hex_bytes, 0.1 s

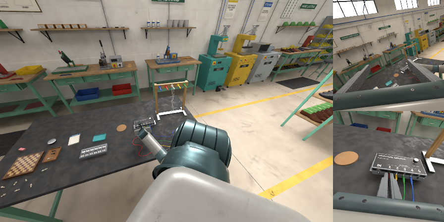R -228 780 709, -26 58 77, 95 0 32, 6. L -522 252 17, 16 7 98, 97 17 -17, 128. Camera 805, 0 63 78, 100 0 0

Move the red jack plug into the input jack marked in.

7D47FF7C5800800800FFF7FE7FD805800800800000
